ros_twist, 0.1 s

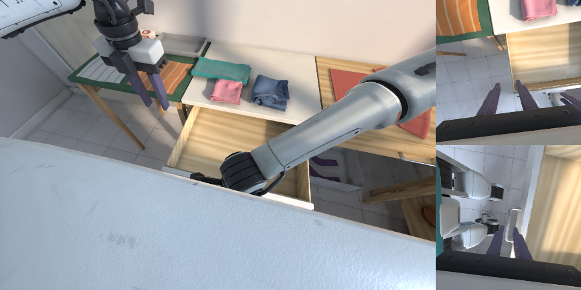R 223 -2 785, 2 1 -100, 100 0 2, 25. L 401 272 962, 0 0 -100, 0 -100 0, 45. Base. Head 14 60. Camera 134 16 1274, 48 12 -87, 25 -97 0

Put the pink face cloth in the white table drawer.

right_twist: {linear: {x: 0.001, y: -0.004, z: 0.107}, angular: {x: -0.02, y: -0.01, z: 0.05}}
right_gripper: {position: 0.025}
left_twist: {linear: {x: 0.000, y: 0.000, z: 0.000}, angular: {x: 0.00, y: 0.00, z: 0.00}}
left_gripper: {position: 0.045}
cmd_vel: {linear: {x: 0.000, y: 0.000}, angular: {z: 0.00}}
head: {pan: 0.00, tilt: 0.00}
